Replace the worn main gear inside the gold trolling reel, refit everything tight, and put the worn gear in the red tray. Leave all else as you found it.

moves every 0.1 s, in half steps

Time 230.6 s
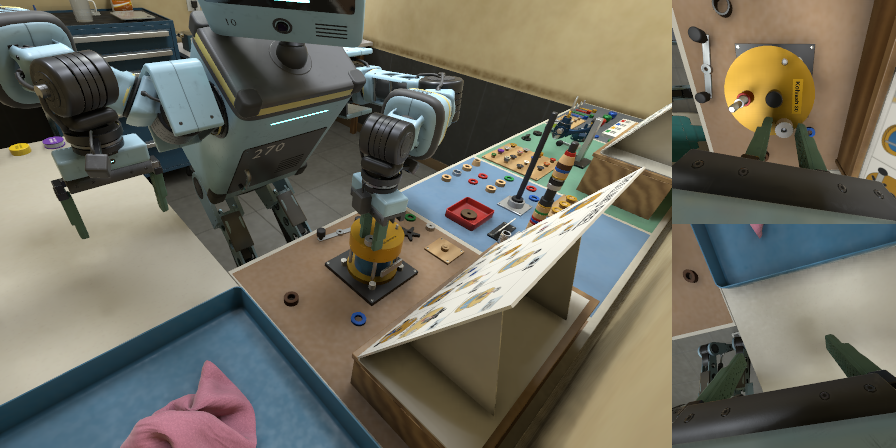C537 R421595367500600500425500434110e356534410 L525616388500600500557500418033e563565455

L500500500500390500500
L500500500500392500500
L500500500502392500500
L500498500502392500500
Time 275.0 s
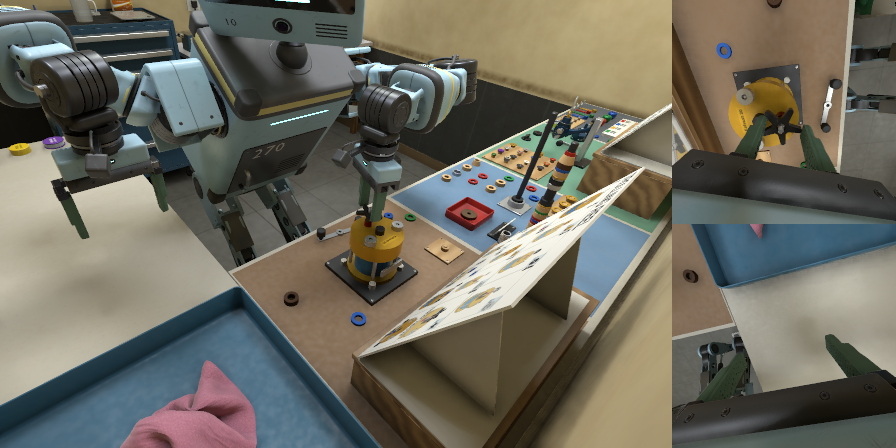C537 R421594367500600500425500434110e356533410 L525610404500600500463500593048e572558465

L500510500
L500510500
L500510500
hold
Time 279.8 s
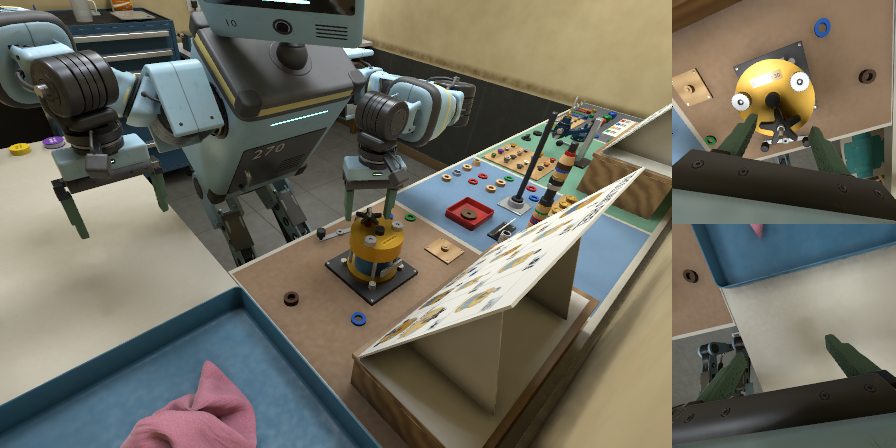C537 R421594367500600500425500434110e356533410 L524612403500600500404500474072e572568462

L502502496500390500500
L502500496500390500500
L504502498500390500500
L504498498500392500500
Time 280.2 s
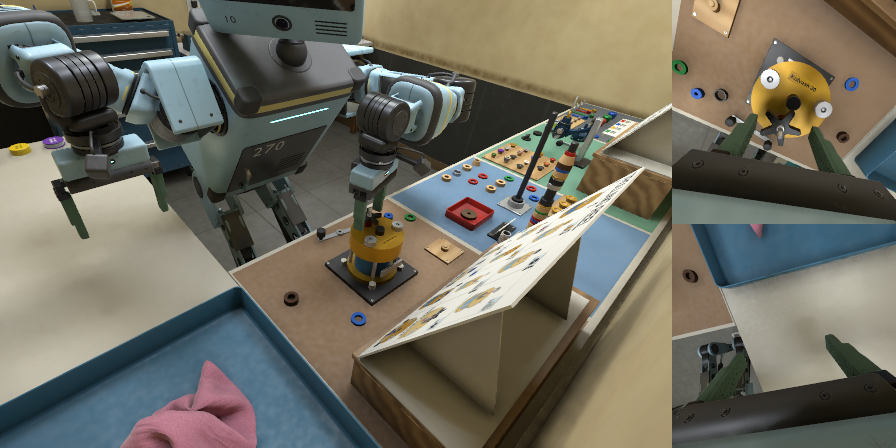C537 R421595367500600500425500434110e356532410 L525612402500600500456500410072e572566462

L504500500500392500500
L504500500500392500500
L504500500500390500500e502484502
L504500502500390498500
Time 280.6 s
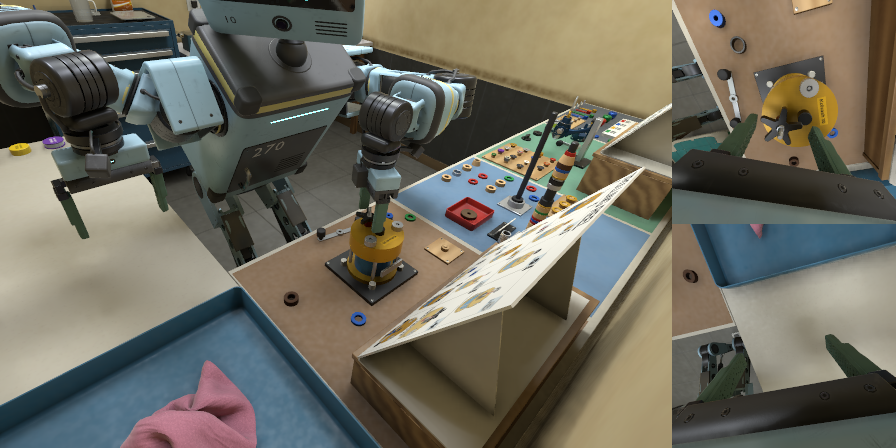C537 R421595367500600500425500434110e356533410 L526612402500600500537500407072e572564463

L502498502500392500500
L502498502500390500500
L502500504502390500500
L502500504500390500500
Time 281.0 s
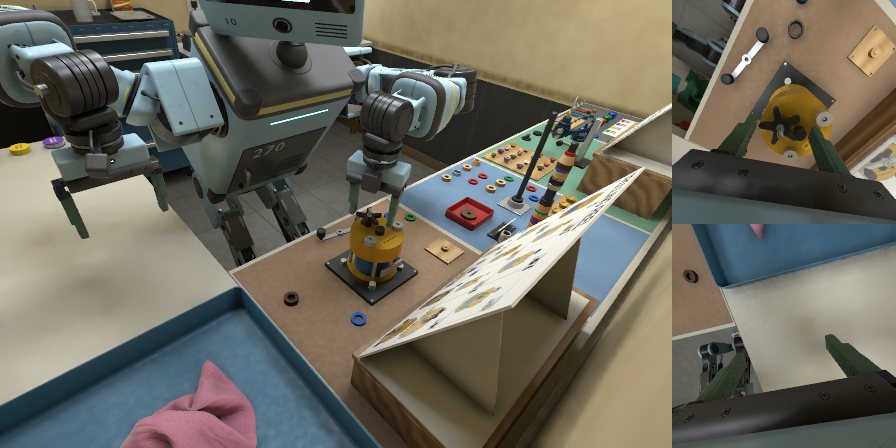C537 R421594367500600500425500434110e356533410 L526612402500600500594500465072e572561464

L500500504500390500500
L500500504500392500500
L500500504500392498500e498480504
L498500504502390498500
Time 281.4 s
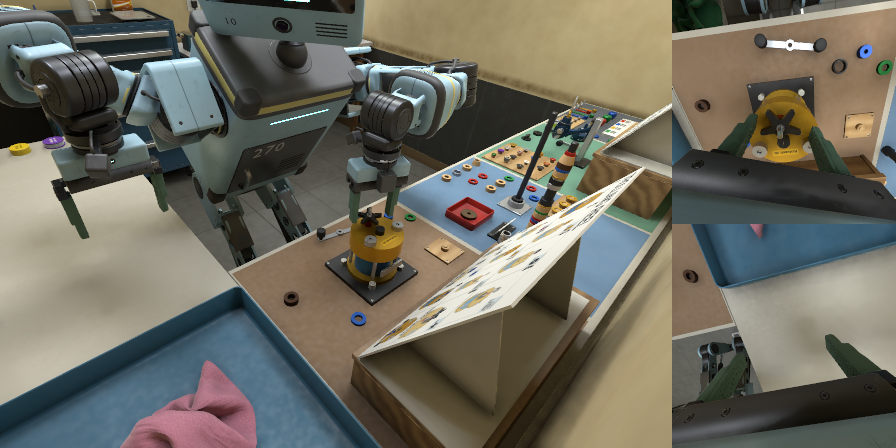C537 R421594367500600500425500434110e356533410 L526612403500600500593500537072e572558465

L496500504502390500500
L498500502500390500500
L496498502500392500500e494476504
L496500502500408500466
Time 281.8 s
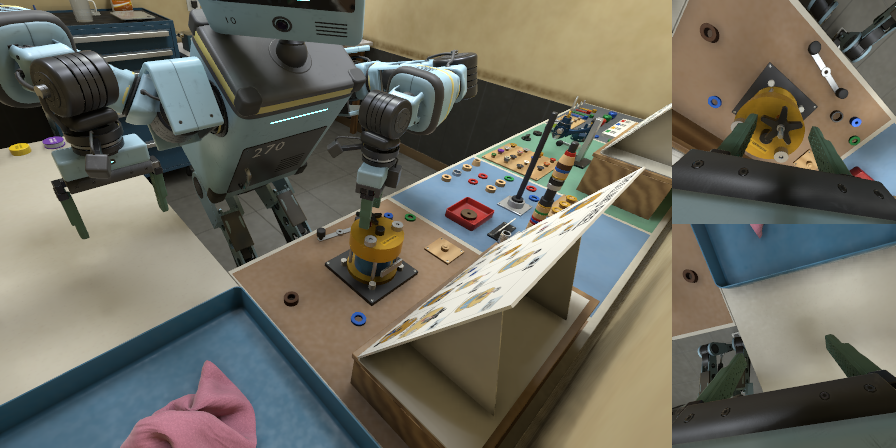C537 R421595367500600500425500434110e356533410 L525612404500600500525500597072e571554466

L498500500500452500500
L500500500500486500500
hold
hold
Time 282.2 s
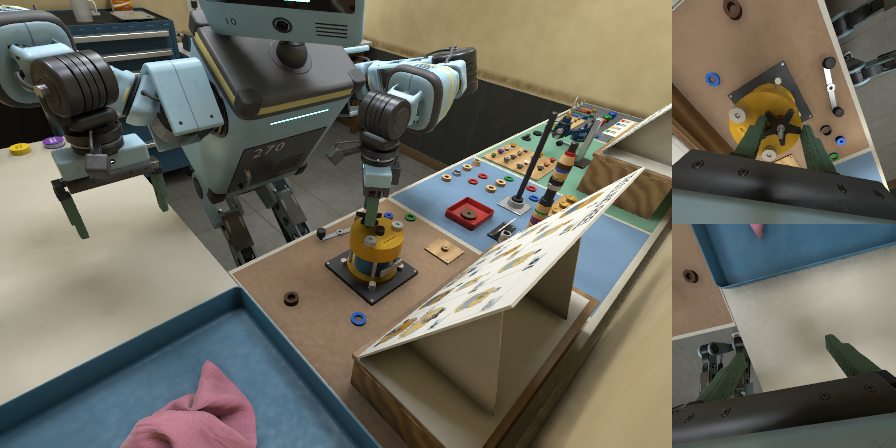C537 R421594367500600500425500434110e356533410 L525612404500600500503500600048e571553466

hold
L500500500500518500500
L502500500500560500500
L504500500500596500500
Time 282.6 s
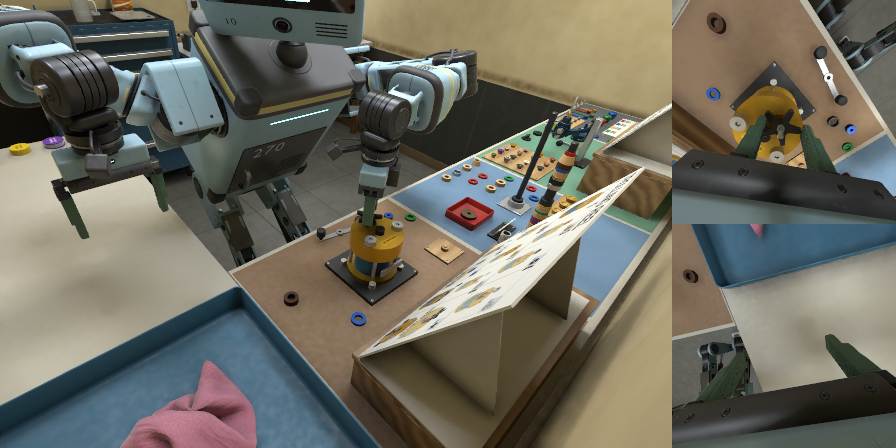C537 R421594367500600500425500434110e356533410 L525612404500600500524500597048e571554466

L504500498500608500500
L504500498500610500500
L502500496500610500500
L502500496500610502500e502512498
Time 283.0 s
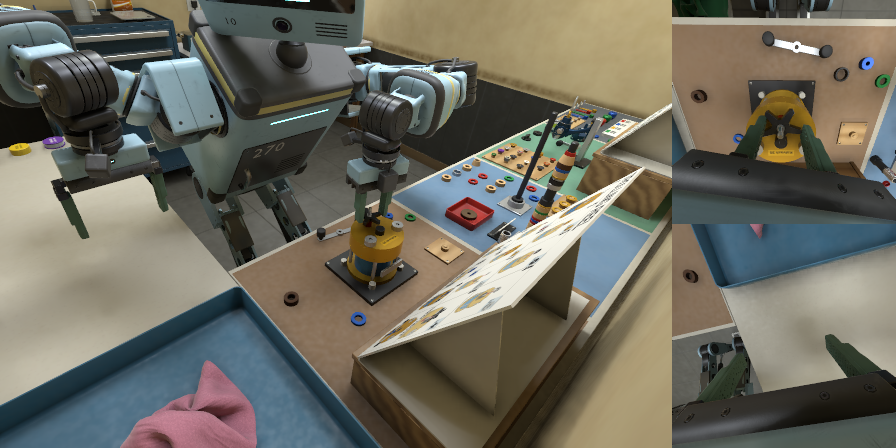C537 R421594367500600500425500434110e356533410 L526612403500600500592500538048e572559465

L500500496500610502500
L500500496500610502500
L498500496500608502500
L498500496500610502500
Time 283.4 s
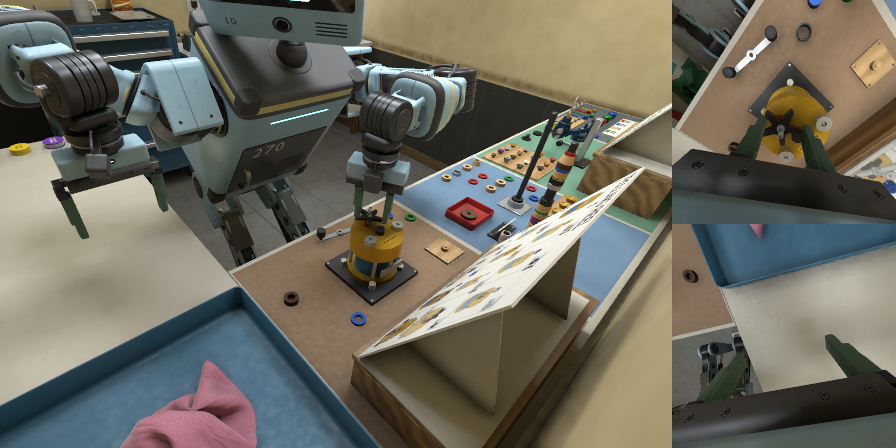C537 R421595367500600500425500434110e356533410 L526612402501600500590500457048e572562464

L498500496500610502500
L496500498500610502500e500508498
L496500498500610502500
L496500498502610502500
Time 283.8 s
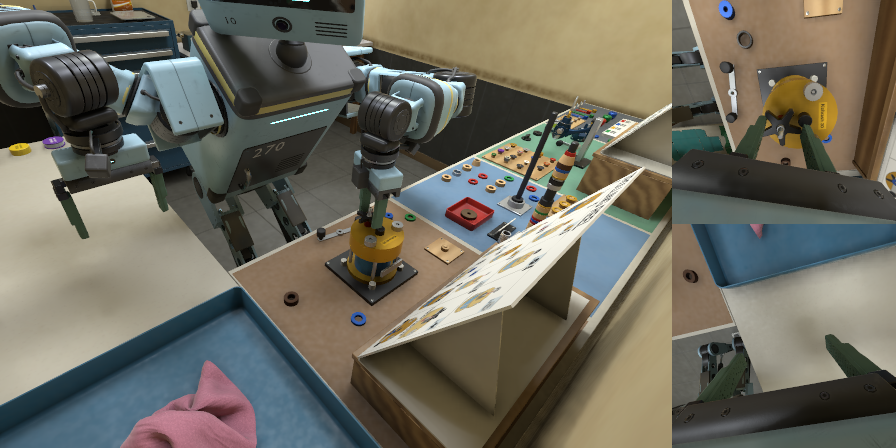C537 R421594367500600500425500434110e356533410 L525612402501600500529500404048e572564463

L496500500502610502500
L496500500502610502500
L496500502502610502500
L496500502502610502500e500502500
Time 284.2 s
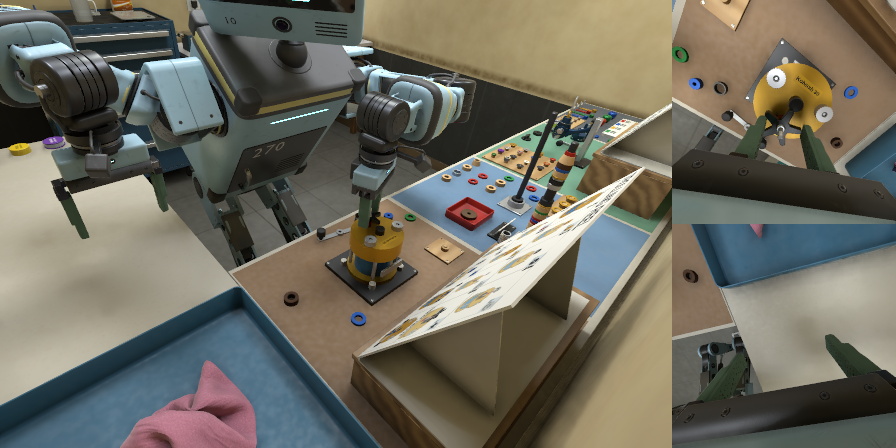C537 R421594367500600500425500434110e356533410 L525612402500600500457500410048e572567462

L496500504502610500500
L498500504500610500500
L498500504500610500500
L500500504500610500500
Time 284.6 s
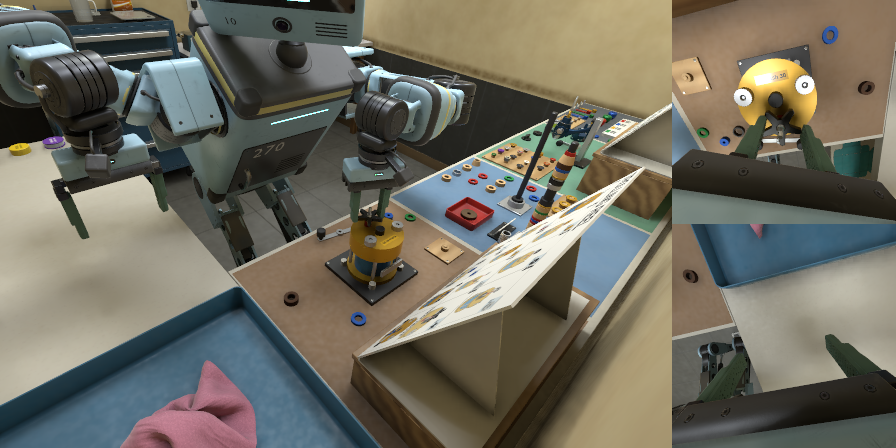C537 R421594367500600500425500434110e356533410 L524612403500600500402500482048e572568462

L500500504500610500500
L500500504500592500500
L500500502500550500500
hold
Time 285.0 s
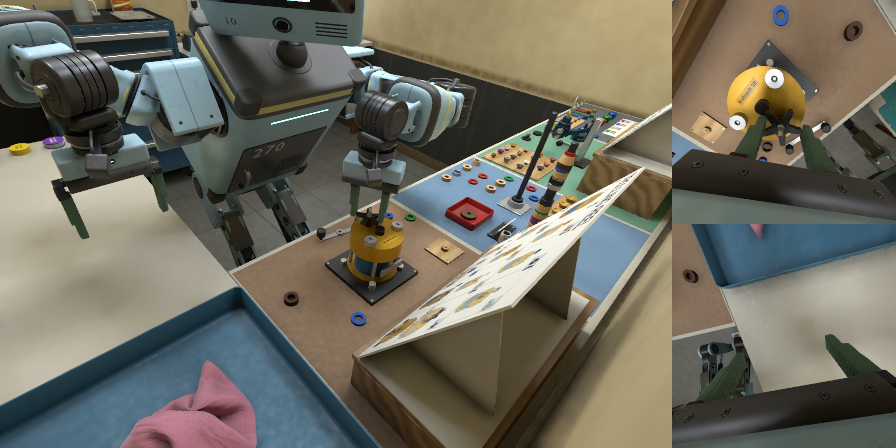C537 R421594367500600500425500434110e356533410 L524612403500600500406500534048e572569462

hold
L500500500502500500524
hold
L500500500500500500500
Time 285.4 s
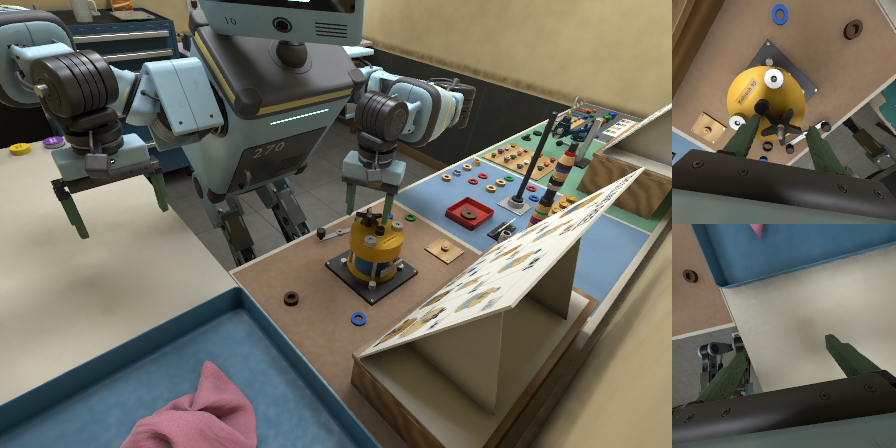C537 R421594367500600500425500434110e356533410 L524612403500600501406500534071e572569462

hold
L500500500500496500500
L500500500500462500500
L500500498500418500500
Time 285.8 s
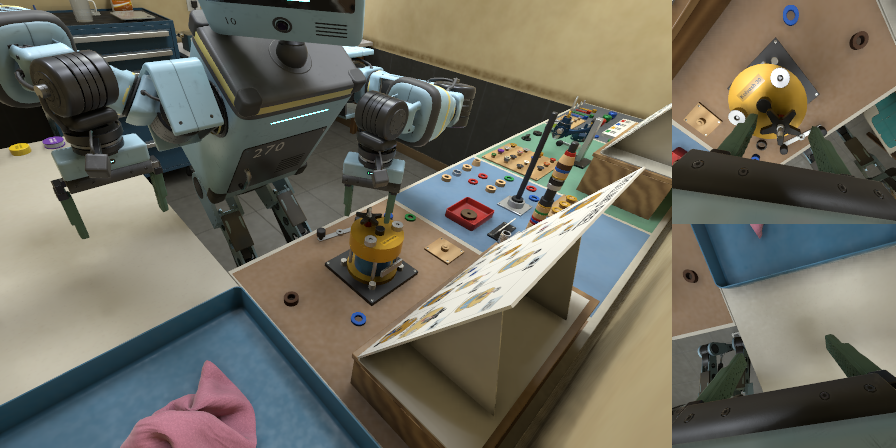C537 R421594367500600500425500434110e356533410 L524612403500600500401500514072e572569462

L500500496500396500500
L500500496500392500500e498486500
L502500496500390500500
L502500496500390500500
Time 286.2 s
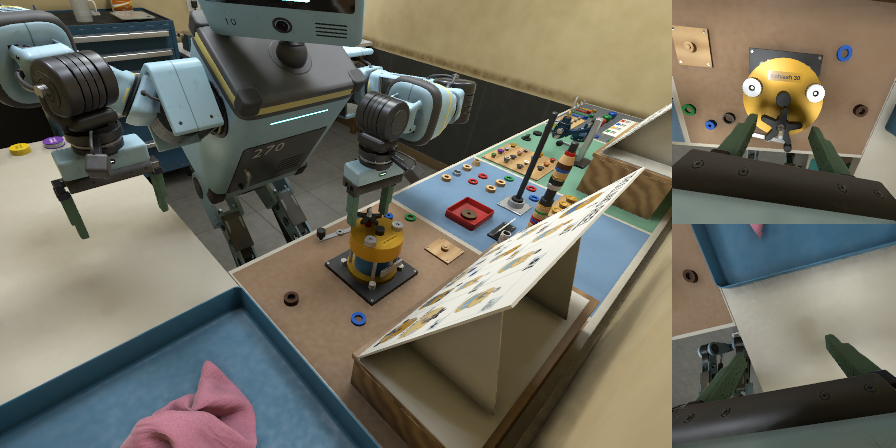C537 R421595367500600500425500434110e356533410 L524612402500600500423500437072e572567462

L504500496500390500500
L504500498500390500500
L504500498500390500500
L504500500500390500500
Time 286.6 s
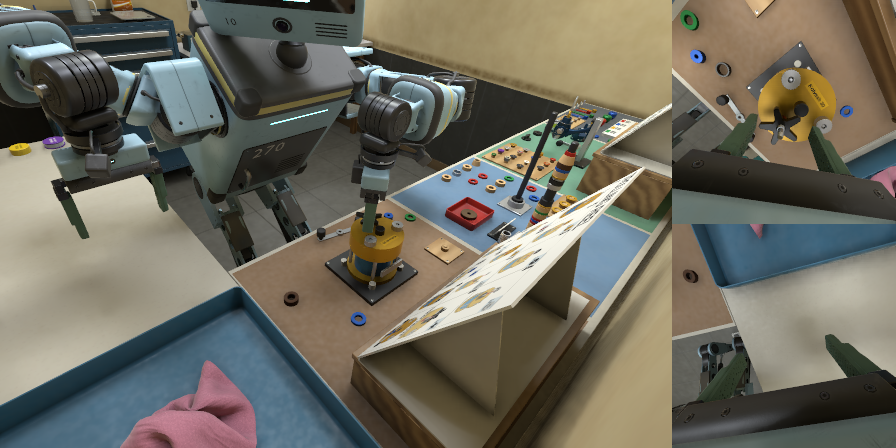C537 R421594367500600500425500434110e356533410 L525612402500600500496500400072e572566463

L504500500500390500500
L504500502502392500500e502482504
L502500502502390498500
L502500502500390498500
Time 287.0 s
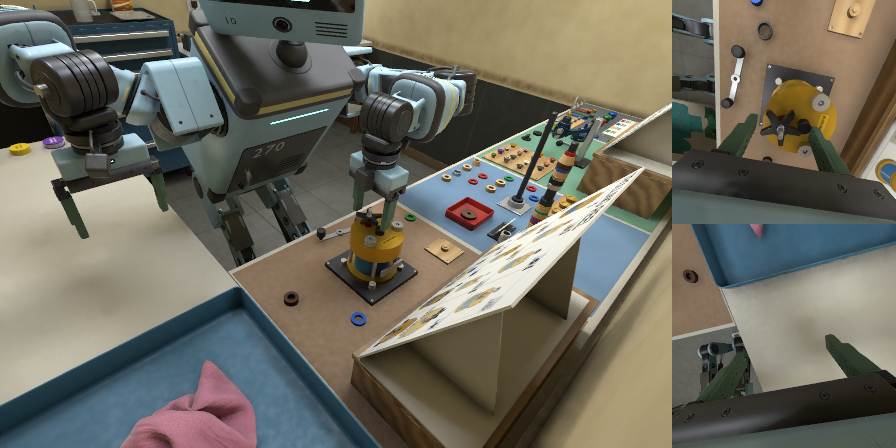C537 R421594367500600500425500434110e356533410 L526612402500600501564500423072e572563463

L502500502500390500500
L502500504500392500500
L502500504500392500500
L500500504500392500500
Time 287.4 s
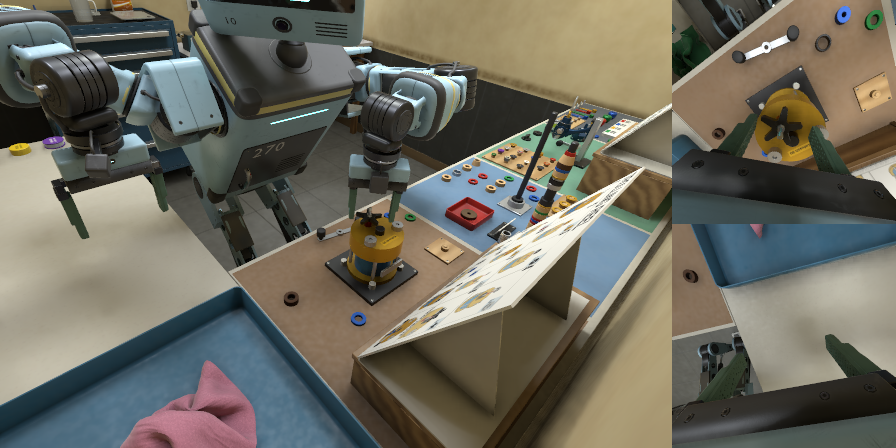C537 R421595367500600500425500434110e356533410 L526612403499600500600501506072e573561464

L500500504500390498500
L498500504500390498500
L496500504500390500500e496476504
L498500504500390500500
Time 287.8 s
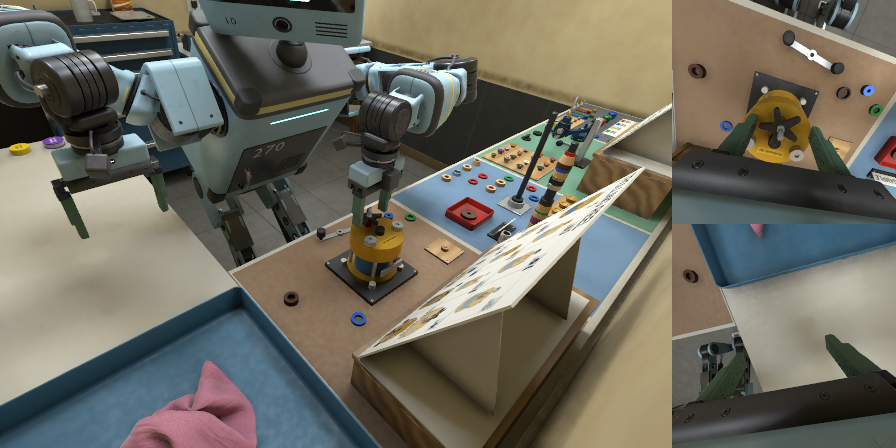C537 R421594367500600500425500434110e356533410 L526612404500600500562500578072e572557465

L498498502500392500500
L496500500502394500500
L496500500500428500500
L498500500500472500500
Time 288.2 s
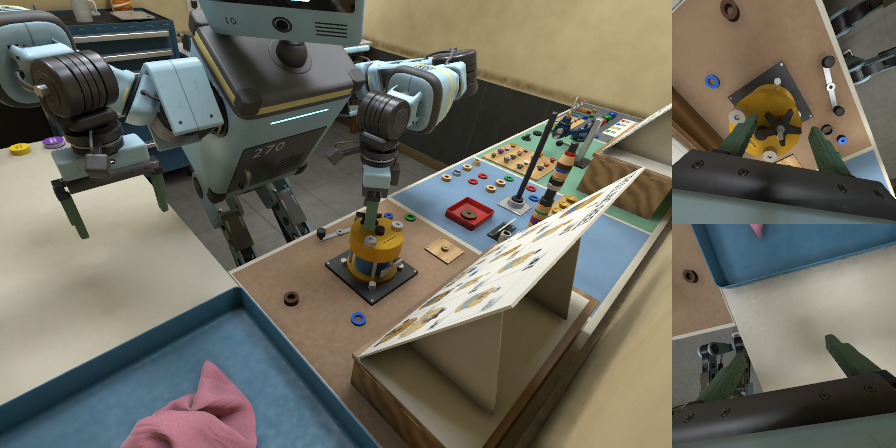C537 R421595367500600500425500434110e356533410 L525612404500600500504500600072e571554466

hold
L502500500500500500466
hold
hold
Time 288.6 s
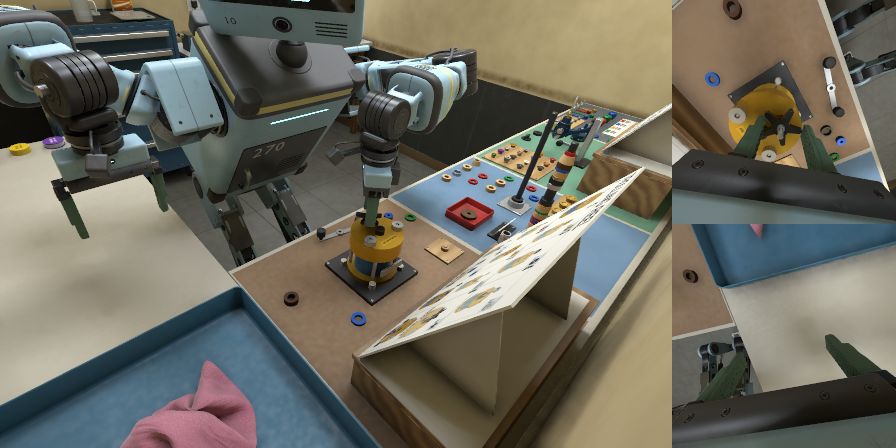C537 R421595367500600500425500434110e356533410 L525612404500600500503500600049e571554466

hold
L500500500500504500500
L500500500500538500500
L502500500500582500500
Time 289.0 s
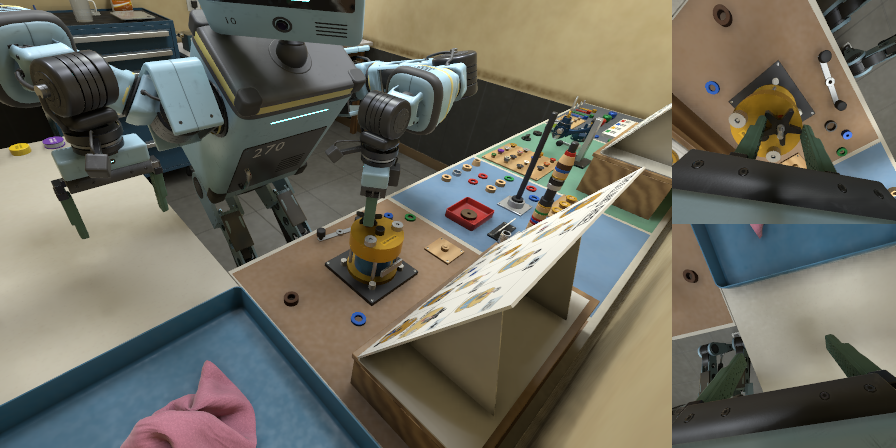C537 R421594367500600500425500434110e356533410 L525612404500600500524500597048e571554466

L504500498500606500500
L502500498500610500500
L502500498500610500500
L502500498500608502500e502512498
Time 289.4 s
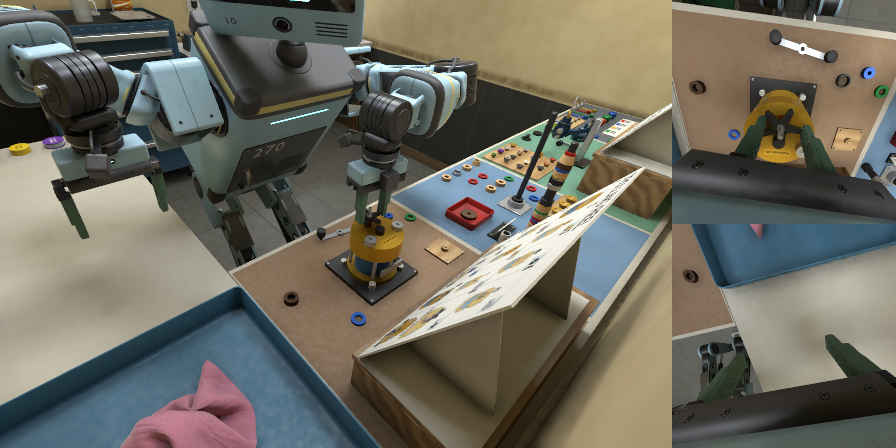C537 R421595367500600500425500434110e356533410 L526612403500600500588500548048e572559465

L500500496500610502500
L500500496500610500500
L500500496500610502500
L498500496500610502500
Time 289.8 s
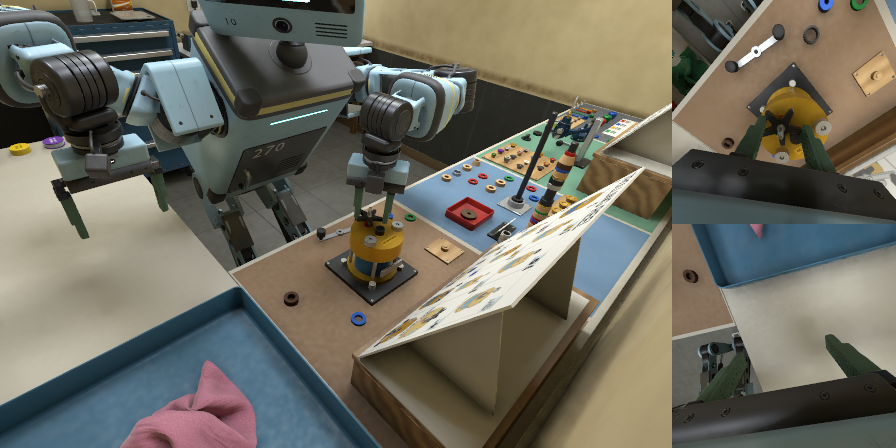C537 R421594367500600500425500434110e356533410 L526612402500600500594500467048e572562464

L498500498500610502500
L498500498500610502500e498508496
L496500498500610502500
L496500498500610502500
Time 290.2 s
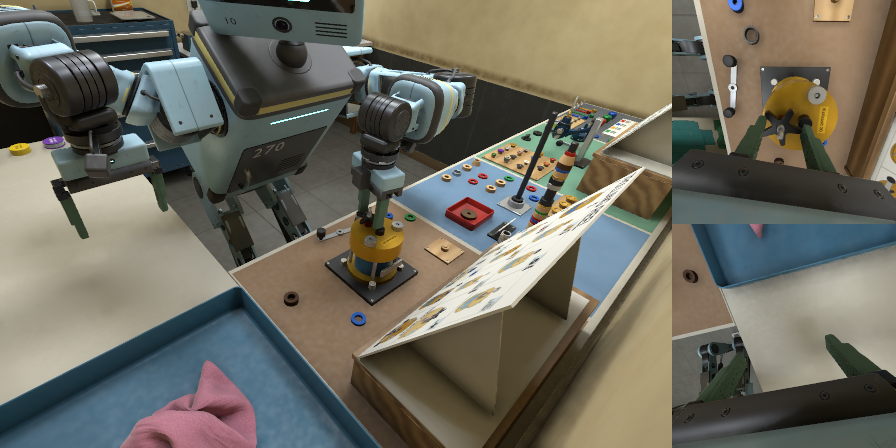C537 R421594367500600500425500434110e356533410 L525612402500600500538500408048e572564463

L496500500500610502500
L496500500502608502500
L496500502502610502500
L496502502502610502500e500502500
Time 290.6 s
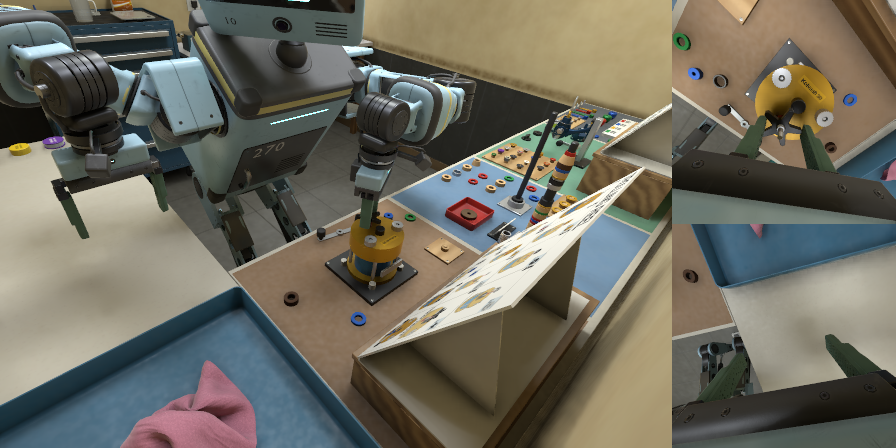C537 R421595367500600500425500434110e356533410 L525612402500600500457500410048e572567462

L496502502502610500500
L498502504500610500500
L498502504500610500500
L498502504502610500500
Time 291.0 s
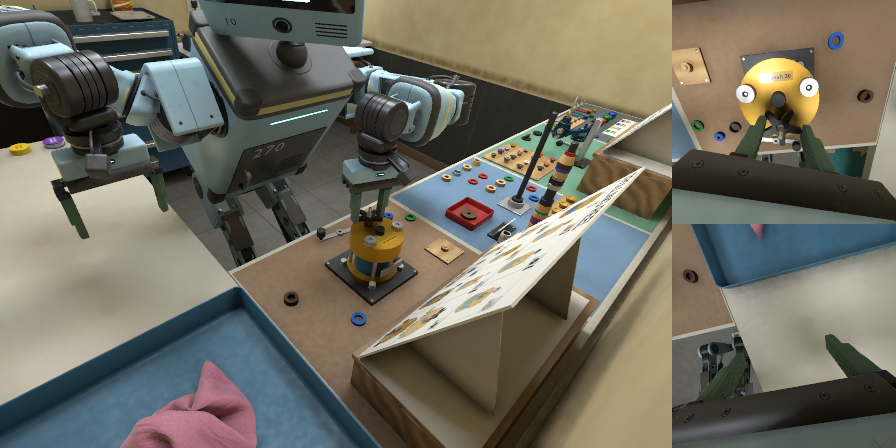C537 R421594367500600500425500434110e356533410 L524612403500600500404500472048e572568462

L500502504500608502500
L500502504500604500500
L500502504500572500500
L500502502500530500500
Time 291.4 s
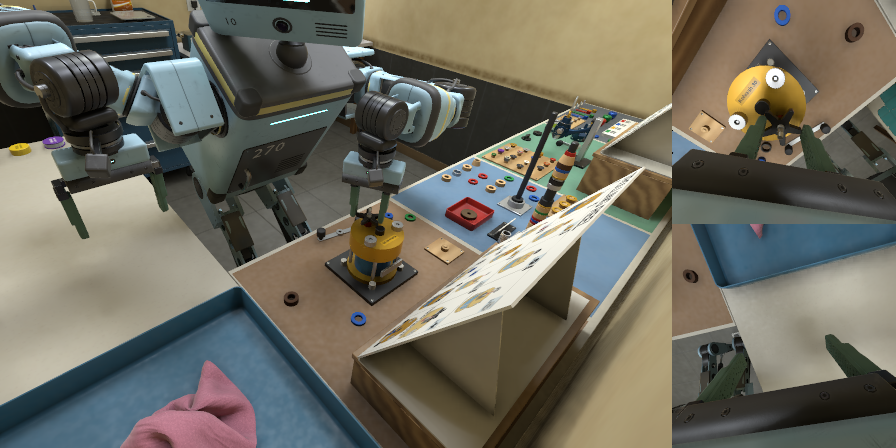C537 R421594367500600500425500434110e356533410 L524612403500600500406500534048e572570462

L500502500502506500500
hold
hold
L500502500500500500524
hold
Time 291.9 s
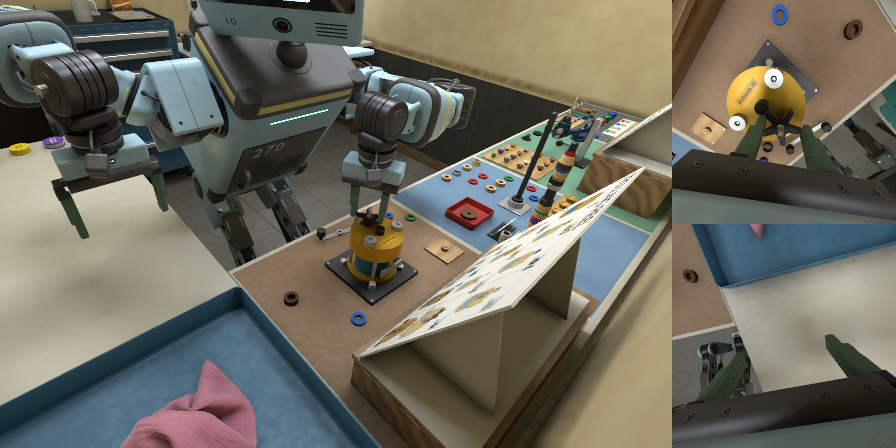C537 R421594367500600500425500434110e356533410 L524612403500600500406500535050e572570462

hold
hold
L500498500500496500500
L500498498500462500500
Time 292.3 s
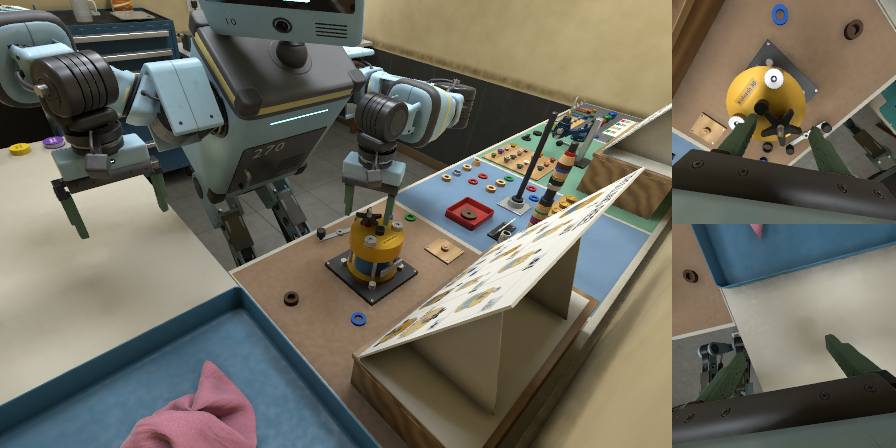C537 R421594367500600500425500434110e356533410 L524612403500600500406500534072e572570462

L500500498500418500500
L500500496500396500500e498488500
L500500496500392500500
L500500496500390500500
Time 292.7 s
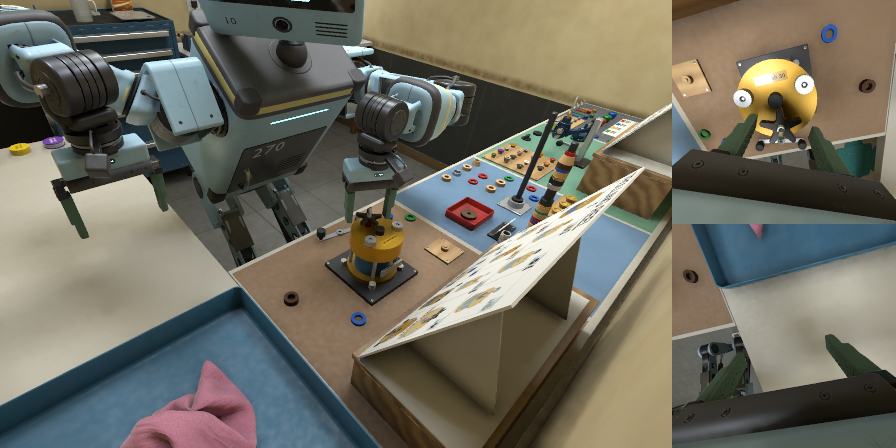C537 R421594367500600500425500434110e356533410 L524612402500600500407500464072e572568462

L502500496500390500500
L504498498500390500500
L504500498500390500500
L504500498500390500500e500486502
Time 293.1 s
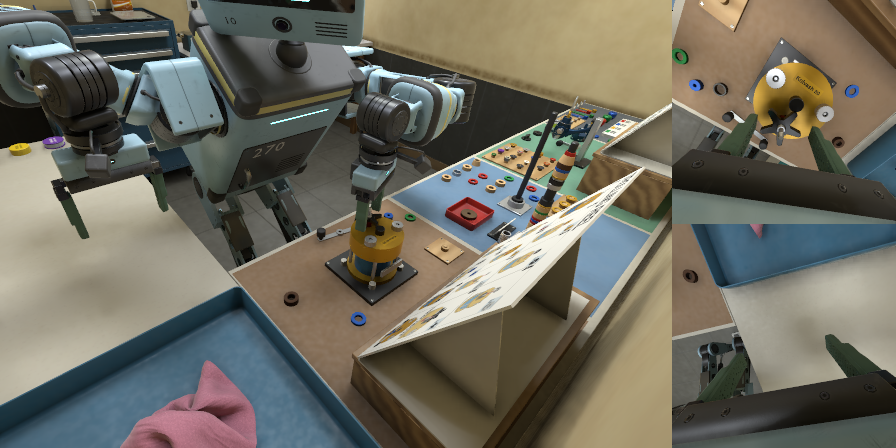C537 R421595367500600500425500434110e356533410 L525612402500600500465500406072e572567462

L504500500500390500500
L504500500500390500500
L504500500500390500500
L504498502500390500500
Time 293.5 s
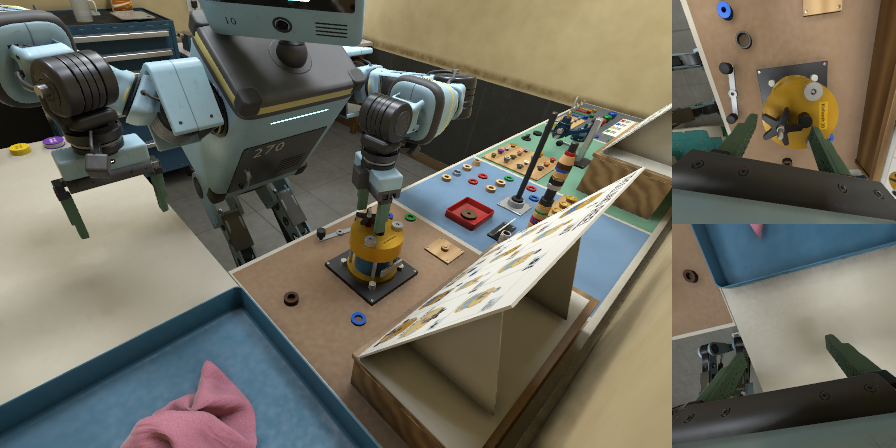C537 R421594367500600500425500434110e356533410 L526612402500600500546500411072e572564463

L502498504500392500500
L502500504500390500500
L502500504502390500500e500484504
L502500504502390500500
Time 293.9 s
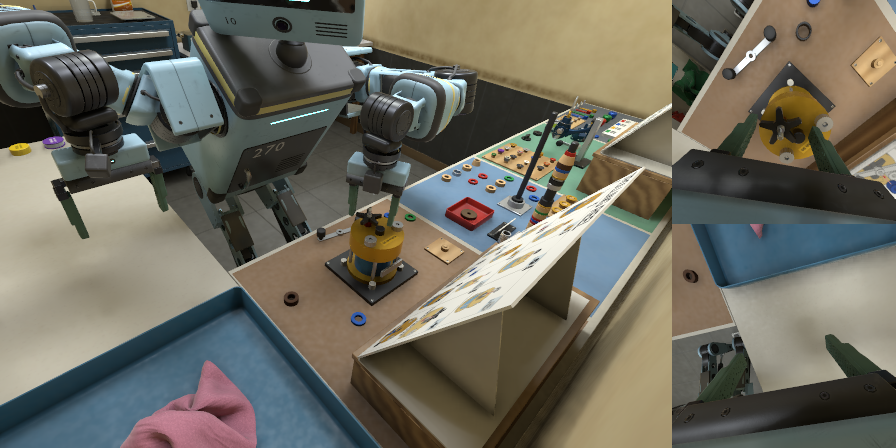C537 R421594367500600500425500434110e356533410 L526612403500600500597500475072e573562464

L500500504500390498500
L498500504500390498500
L498500504500392500500
L498500502500392500500e498482504
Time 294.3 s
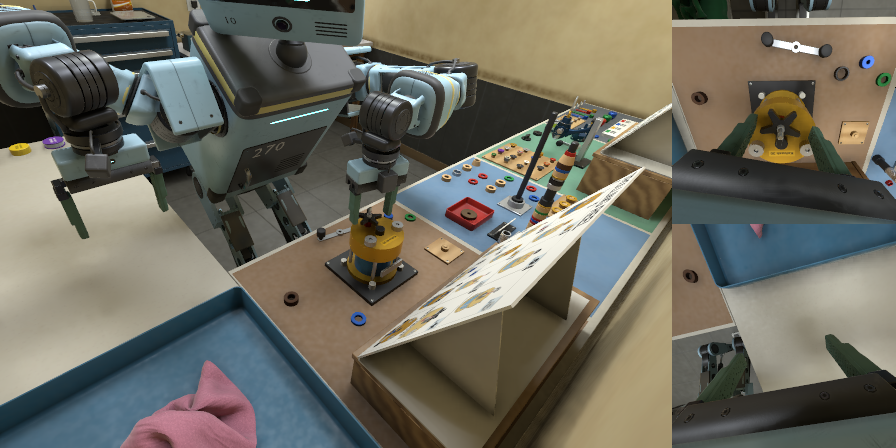C537 R421595367500600500425500434110e356533410 L526612403500600500589500546072e573559465

L498500502500390500500
L496498502500390500500
L496500502500392500500
L498500502502426500500
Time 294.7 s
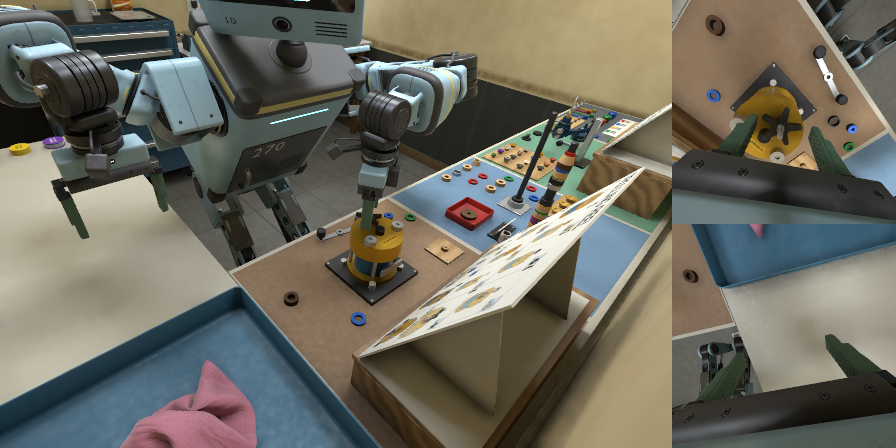C537 R421594367500600500425500434110e356533410 L525612404500600500516500599072e572555466

hold
L500500500500496500500
L500500500500500500466
hold
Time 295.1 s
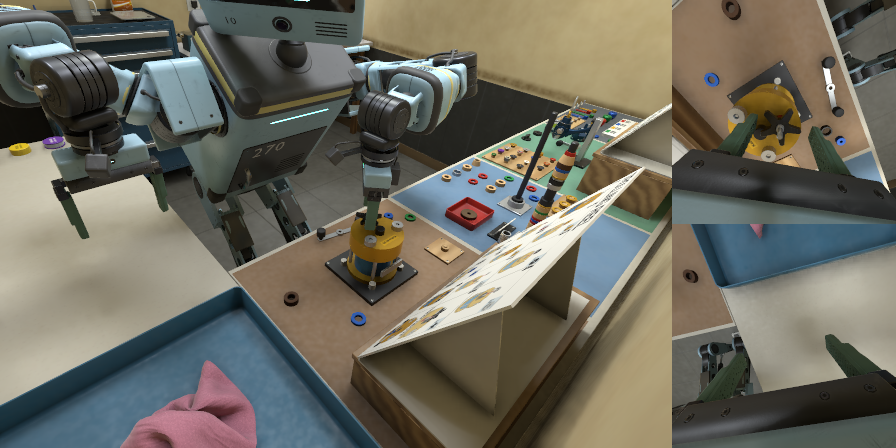C537 R421594367500600500425500434110e356533410 L525612404500600500503500600066e572555466

hold
hold
L500500500500504500500
L500500500500538500500
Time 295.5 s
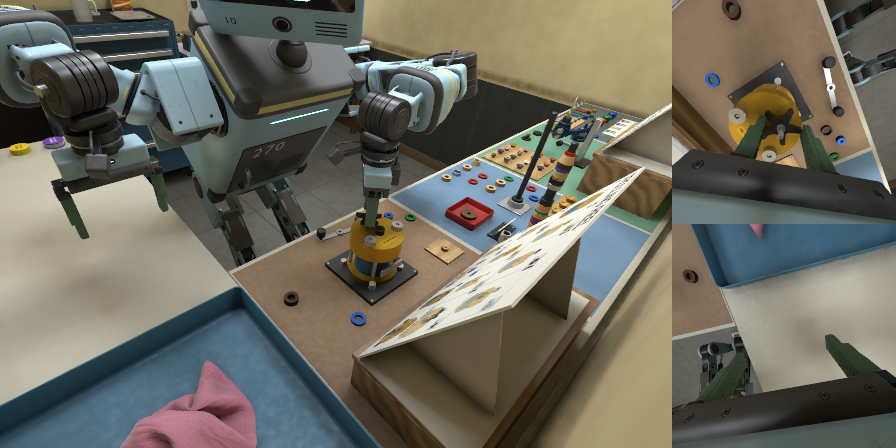C537 R421594367500600500425500434110e356533410 L525612404500600500504500600048e572555466

L502500500500582500500
L504500500500604500500e502510498
L502500498500610500500
L502500498500610500500
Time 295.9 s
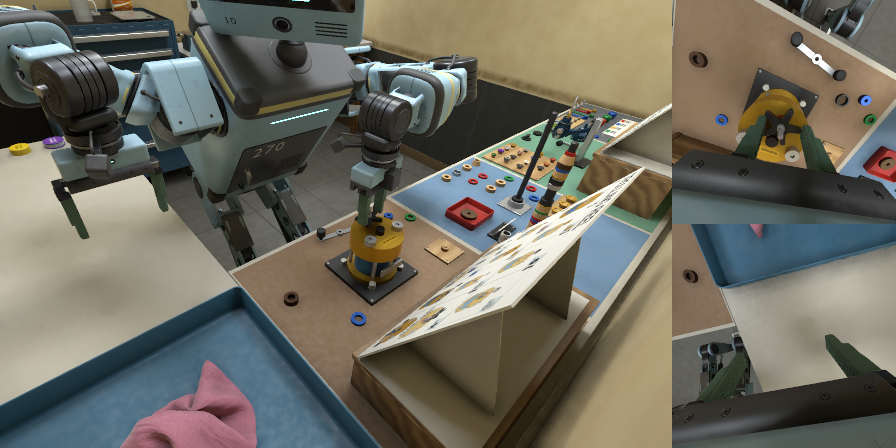C537 R421595367500600500425500434110e356533410 L526612404500600500569500573048e572557465

L502500498500610502500
L500500496500610502500
L500500496500610502500
L500500496500610502500e502510500
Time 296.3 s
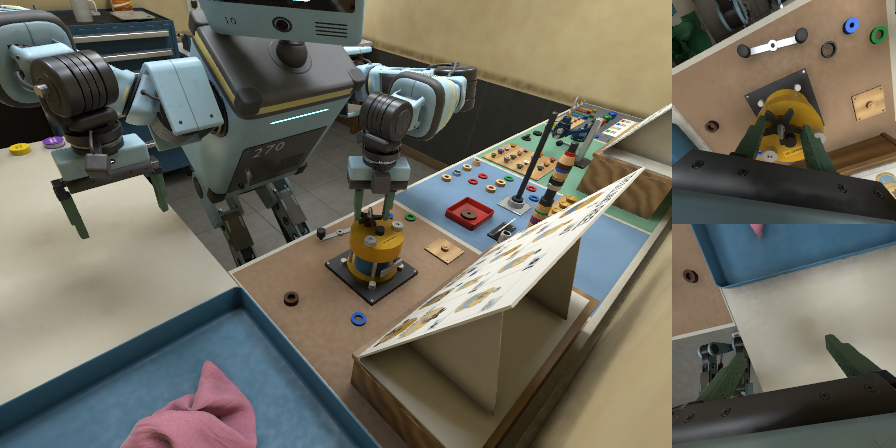C537 R421594367500600500425500434110e356533410 L526612403501600500600499498048e572561464

L498500496500610502500
L498500498500610502500
L496500498500610502500
L496500498500610502500
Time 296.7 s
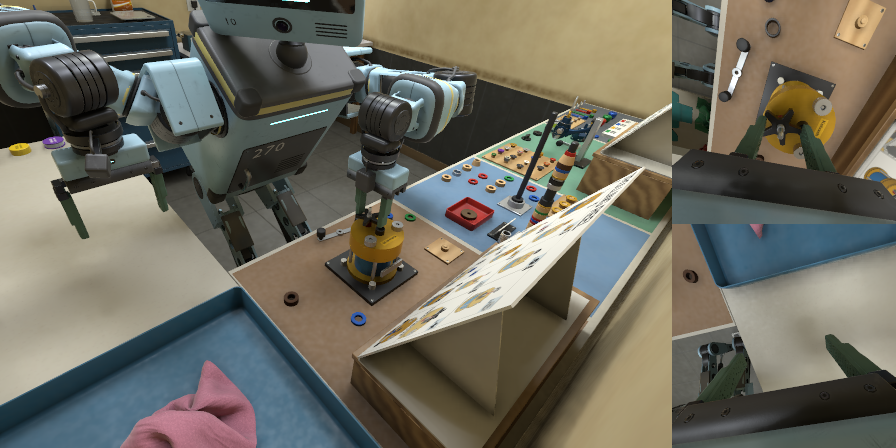C537 R421594367500600500425500434110e356533410 L526612402501600500565499424048e572564463

L496500498502608502500
L496500500502610502500e498504498
L496500500502610502500
L496500502502608502500
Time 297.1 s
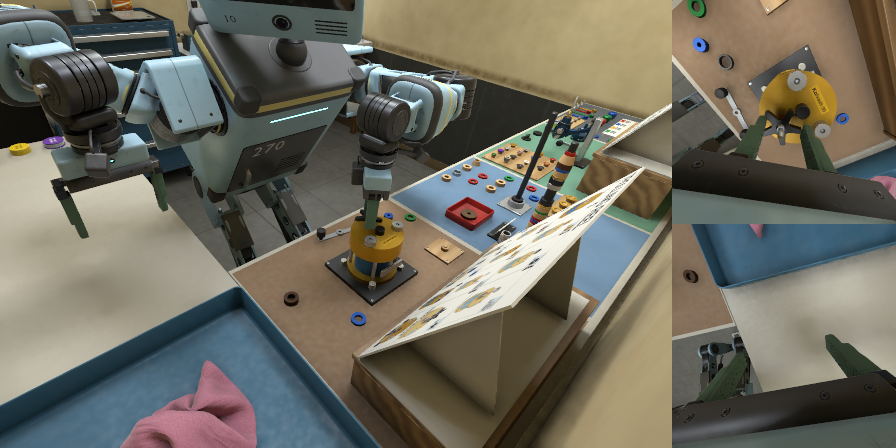C537 R421594367500600500425500434110e356532410 L525612402500600499487499401048e572565463

L496500502502610502500
L496500504502610500500
L498502504502610500500
L498502504502610500500
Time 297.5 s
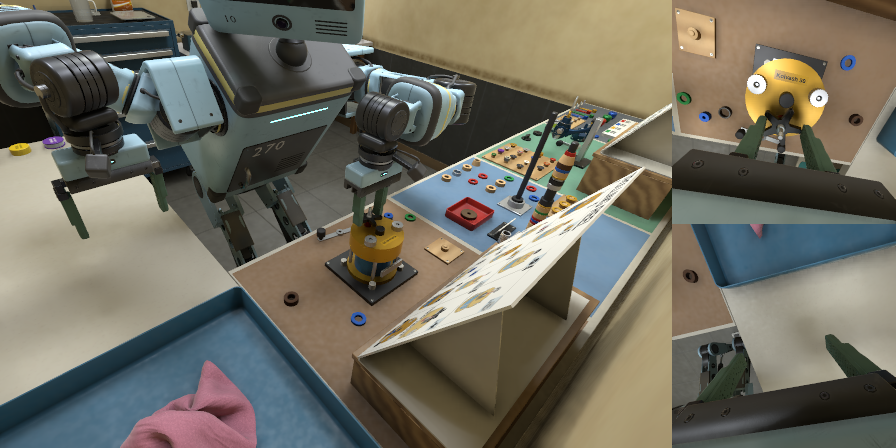C537 R421595367500600500425500434110e356532410 L524612402500600500418500443048e572568462

L498502504500610500500
L500502504500610500500
L500502504500608500500
L500502504500572500500
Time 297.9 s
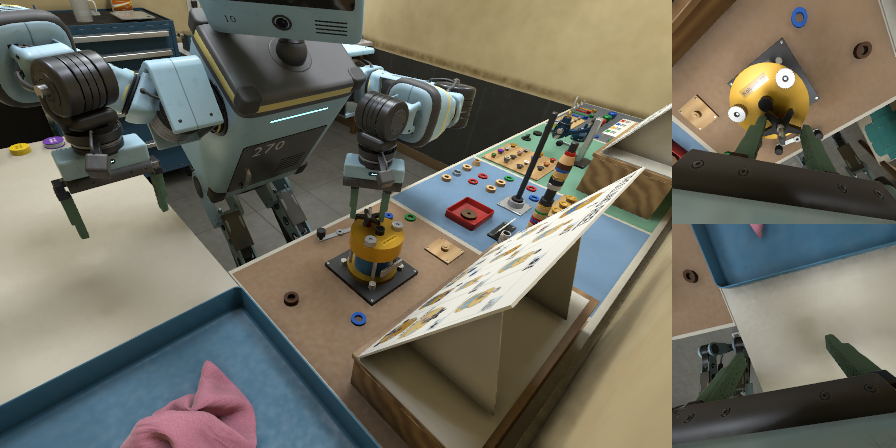C537 R421594367500600500425500434110e356532410 L524612403500600500402500522048e572570462

L500502502500528500500
hold
hold
L500502500500500500524
